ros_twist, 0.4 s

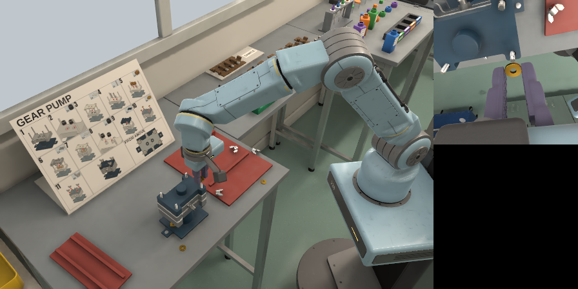R 608 33 160, 0 0 -100, -74 -67 0, 16. Base. Camera 641 688 884, -9 -73 -68, -99 12 0

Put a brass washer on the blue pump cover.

twist: {linear: {x: 0.000, y: -0.003, z: -0.033}, angular: {x: 0.00, y: 0.00, z: 0.00}}
gripper: {position: 0.000}
cmd_vel: {linear: {x: 0.000, y: 0.000}, angular: {z: 0.000}}
